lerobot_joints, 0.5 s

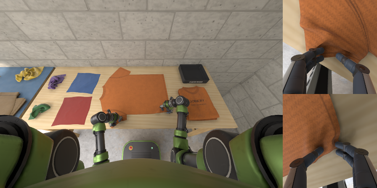R joints 12 -8 110 39 -93 105, 430 -222 17, 0 0 -100, -37 -93 0, 29, tips 0 -25 145, 12 21 146, -12 22 147. L joints 14 -27 125 38 -84 109, 323 211 18, 1 0 -100, 54 -84 0, 29, tips 0 24 145, 12 -23 146, -12 -22 146. Torso joints 640. Base. Head 0 58. Camera 99 0 832, 53 0 -85, 0 -100 0
{"right_j1.pos": 11.6, "right_j2.pos": -7.5, "right_j3.pos": 109.6, "right_j4.pos": 39.3, "right_j5.pos": -93.0, "right_j6.pos": 105.4, "right_grip.pos": 23, "right_thumb_x.pos": 0.0, "right_thumb_y.pos": -24.8, "right_thumb_z.pos": 145.3, "right_index_x.pos": 11.5, "right_index_y.pos": 21.4, "right_index_z.pos": 145.9, "right_middle_x.pos": -11.5, "right_middle_y.pos": 22.2, "right_middle_z.pos": 146.6, "left_j1.pos": 13.7, "left_j2.pos": -26.7, "left_j3.pos": 124.7, "left_j4.pos": 37.7, "left_j5.pos": -84.1, "left_j6.pos": 109.4, "left_grip.pos": 23, "left_thumb_x.pos": 0.0, "left_thumb_y.pos": 24.0, "left_thumb_z.pos": 145.2, "left_index_x.pos": 11.5, "left_index_y.pos": -22.6, "left_index_z.pos": 146.4, "left_middle_x.pos": -11.5, "left_middle_y.pos": -22.1, "left_middle_z.pos": 146.1, "t1.pos": 640.5, "forward.pos": 0.0, "left.pos": 0.0, "turn_left.pos": 0.0, "pan.pos": 0.0, "tilt.pos": 58.0}

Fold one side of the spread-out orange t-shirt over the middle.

{"right_j1.pos": 11.6, "right_j2.pos": -7.5, "right_j3.pos": 109.3, "right_j4.pos": 39.3, "right_j5.pos": -92.8, "right_j6.pos": 105.3, "right_grip.pos": 0, "right_thumb_x.pos": 0.0, "right_thumb_y.pos": -7.8, "right_thumb_z.pos": 141.8, "right_index_x.pos": 11.5, "right_index_y.pos": 8.8, "right_index_z.pos": 143.8, "right_middle_x.pos": -11.5, "right_middle_y.pos": 8.4, "right_middle_z.pos": 143.4, "left_j1.pos": 13.7, "left_j2.pos": -26.7, "left_j3.pos": 124.4, "left_j4.pos": 37.7, "left_j5.pos": -83.9, "left_j6.pos": 109.3, "left_grip.pos": 0, "left_thumb_x.pos": 0.0, "left_thumb_y.pos": 6.3, "left_thumb_z.pos": 140.6, "left_index_x.pos": 11.5, "left_index_y.pos": -7.4, "left_index_z.pos": 143.1, "left_middle_x.pos": -11.5, "left_middle_y.pos": -8.2, "left_middle_z.pos": 143.5, "t1.pos": 640.2, "forward.pos": 0.0, "left.pos": -0.1, "turn_left.pos": 0.0, "pan.pos": 0.0, "tilt.pos": 58.0}
